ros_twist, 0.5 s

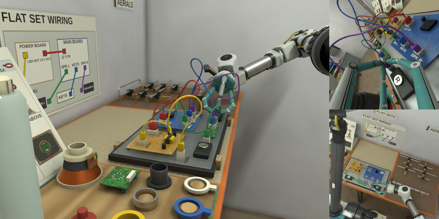R 424 -126 805, -3 93 -37, 17 -36 -92, 8, tips 0 -9 200, 14 5 200, -8 2 200. Base. Camera 315 671 1042, 32 -90 -29, -94 -34 1

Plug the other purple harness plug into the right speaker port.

twist: {linear: {x: -0.001, y: -0.001, z: -0.008}, angular: {x: 0.00, y: 0.00, z: 0.00}}
gripper: {position: 0.000}
thumb: {thumb_x: 0.000, thumb_y: 0.017, thumb_z: -0.005}
index: {index_x: -0.025, index_y: 0.002, index_z: -0.004}
middle: {middle_x: 0.013, middle_y: 0.009, middle_z: -0.001}
cmd_vel: {linear: {x: 0.000, y: 0.000}, angular: {z: 0.000}}
